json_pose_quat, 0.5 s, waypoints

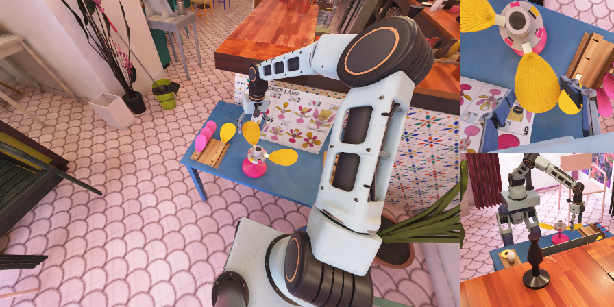R 520 256 171, -2 0 -100, -55 84 1, 100. Base. Camera -13 161 732, 53 20 -83, 36 -93 0
{"arm": {"position": [0.520, 0.256, 0.171], "rotation": [0.007, 0.287, -0.958, -0.003], "gripper": 0.100}, "base": [0.000, 0.000, 0.000]}

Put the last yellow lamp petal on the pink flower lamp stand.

{"arm": {"position": [0.524, 0.261, 0.200], "rotation": [0.008, 0.286, -0.958, -0.003]}}
